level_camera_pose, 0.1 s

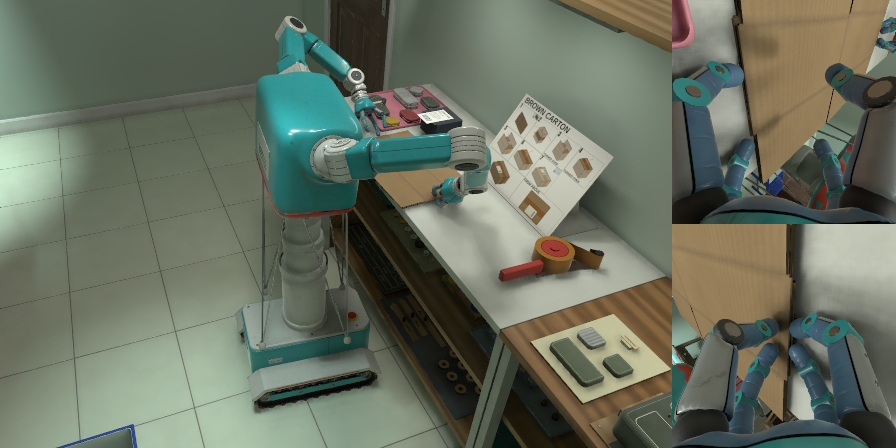R 361 1094 1556, -30 72 62, -41 49 -77, 18, tips 0 -16 124, 16 0 123, 0 16 123, -16 0 123. L 161 1074 1942, 34 63 -70, 83 -55 -9, 86, tips 0 50 123, 49 0 123, 0 -49 123, -50 0 123. Base. Camera 1112, 1 61 79, 100 -2 0
R590774639470572562459549423018t500500500i500500500m500500500r500500500 L540769735534563430583445491086t500500500i500500500m500500500r500500500 B500500500

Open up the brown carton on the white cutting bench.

R590772640470572562459549423018t500500499i500500501m500501500 L541769735534563430583445491086i501500500m500499500
